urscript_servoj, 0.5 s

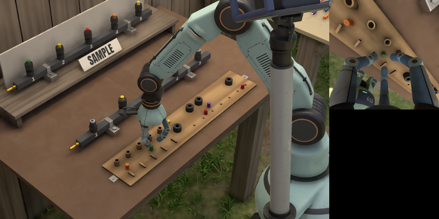R joints -25 24 113 -7 35 104, 387 188 859, 0 0 -100, 28 -96 0, 34, tips 0 -25 147, 22 12 146, -21 13 147. Torso joints 236. Base. Camera -495 1148 2109, 49 -57 -65, -75 -66 2
servoj([-0.4302, 0.4163, 1.9719, -0.1232, 0.6040, 1.8136])
rq_move(194)
set_thumb([0.000, -0.025, 0.147])
set_index([0.022, 0.012, 0.146])
set_middle([-0.021, 0.013, 0.147])
set_torso([0.236])
set_base([0.000, 0.000, 0.0000])

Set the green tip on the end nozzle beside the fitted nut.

servoj([-0.4307, 0.4243, 1.9742, -0.1206, 0.5947, 1.8145])
set_middle([-0.022, 0.013, 0.146])
